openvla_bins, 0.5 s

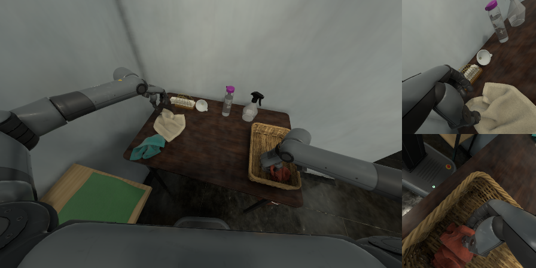R 339 170 635, 49 60 63, -85 17 50, 7, tips 17 37 122, 25 60 123, 6 61 124, -13 57 121. L -215 -157 721, 1 61 79, -57 65 -50, 41, tips 17 -18 124, 26 -76 125, 6 -76 125, -15 -76 121. Base. Head 3 53. Camera 1357, 0 -60 -80

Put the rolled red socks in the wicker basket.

133 123 119 135 101 150 0 128 128 128 128 127 128 128 127 129 128 128 128 128 128 128 128 128 128 111 128 128 128 128 128 128 128 128 128 128 128 128 128 128 128 128 128
